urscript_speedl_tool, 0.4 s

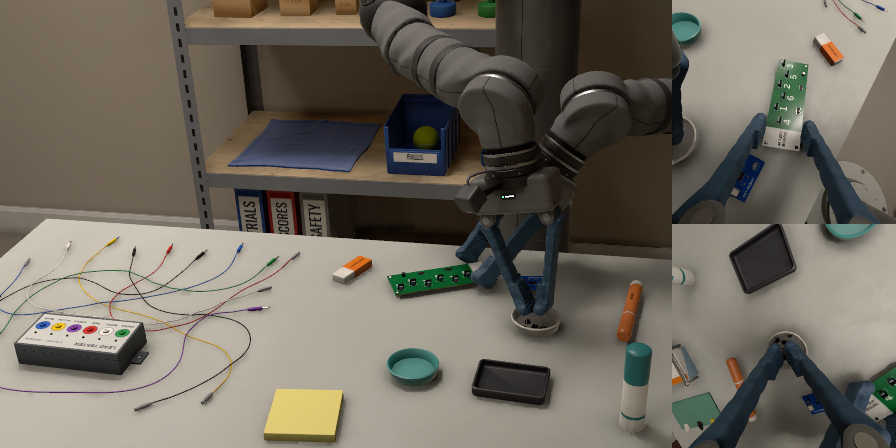R 198 610 951, 13 96 -26, -84 25 49, 4. L 147 624 1078, -61 78 -12, -20 0 98, 48. Camera 644, -3 46 89, 100 7 0

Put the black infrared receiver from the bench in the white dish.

speedl(in_tool([-0.001, 0.001, 0.007, 0.00, 0.00, 0.00]), a=5) # right
rq_move(217) # right
speedl(in_tool([0.000, 0.000, 0.000, 0.00, 0.00, 0.00]), a=5) # left
rq_move(176) # left
